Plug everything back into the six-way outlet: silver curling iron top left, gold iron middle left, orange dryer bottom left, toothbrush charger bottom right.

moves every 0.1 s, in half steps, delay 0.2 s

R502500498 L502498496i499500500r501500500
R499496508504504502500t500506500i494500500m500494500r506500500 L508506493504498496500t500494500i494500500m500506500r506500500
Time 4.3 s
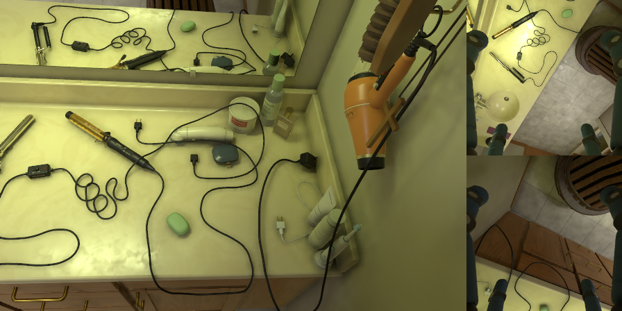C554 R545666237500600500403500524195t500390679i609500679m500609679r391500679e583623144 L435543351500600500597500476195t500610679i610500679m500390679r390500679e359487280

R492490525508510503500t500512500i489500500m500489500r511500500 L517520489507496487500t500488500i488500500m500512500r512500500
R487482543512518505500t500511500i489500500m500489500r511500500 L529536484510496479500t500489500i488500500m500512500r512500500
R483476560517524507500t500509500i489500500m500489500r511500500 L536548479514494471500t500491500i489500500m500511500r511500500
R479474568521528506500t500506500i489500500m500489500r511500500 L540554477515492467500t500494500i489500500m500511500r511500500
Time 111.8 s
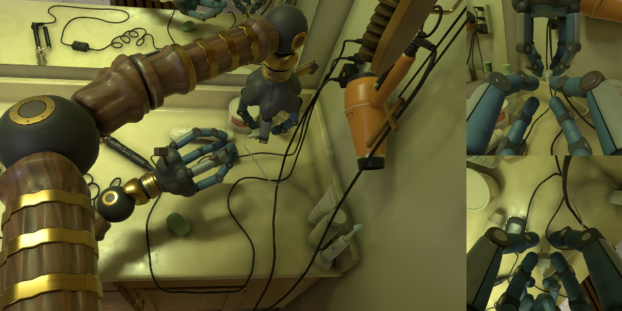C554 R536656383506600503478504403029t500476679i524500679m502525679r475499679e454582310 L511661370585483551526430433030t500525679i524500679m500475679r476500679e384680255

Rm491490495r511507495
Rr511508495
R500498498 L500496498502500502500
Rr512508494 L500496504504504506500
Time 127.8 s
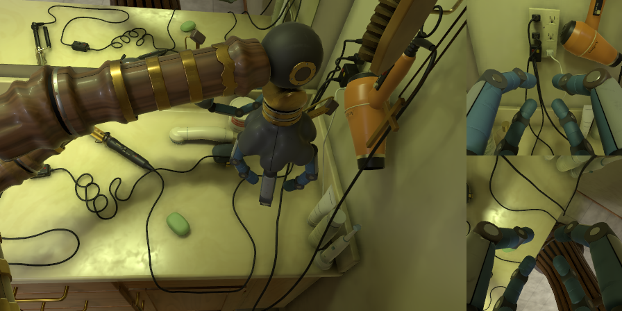C554 R533636333510599492475495403048t500466679i534500679m500534679r467501679e430577298 L529628391600499503501426433040t500530679i530500679m500470679r470500679e384649318

hold
hold
hold
hold
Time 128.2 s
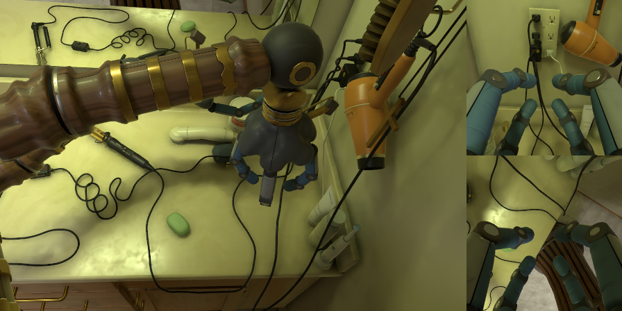C554 R533636333510599492475495403048t500466679i534500679m500534679r467501679e430577298 L529627391600499503501426433040t500530679i530500679m500470679r470500679e384649318

done
